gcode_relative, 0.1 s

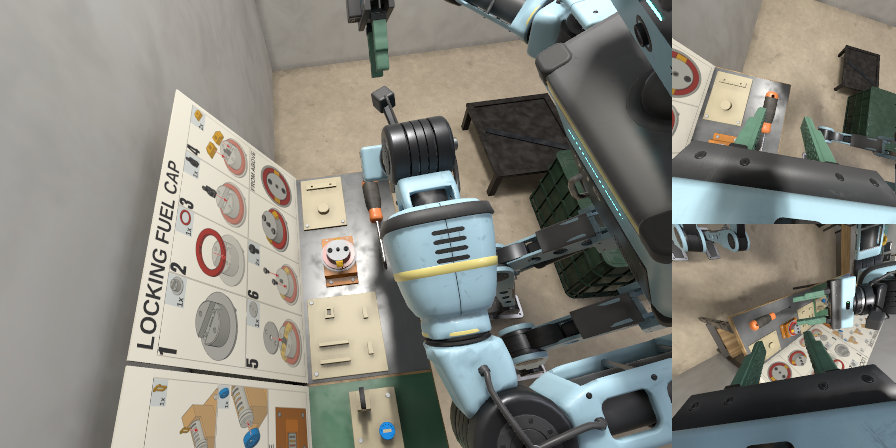R 451 -247 235, 1 72 -69, -1 69 72, 54. L 454 -97 149, -1 -58 -82, -100 0 1, 50. Base. Camera 558 311 649, 0 -53 -85, -99 11 -7

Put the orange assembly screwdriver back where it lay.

M2
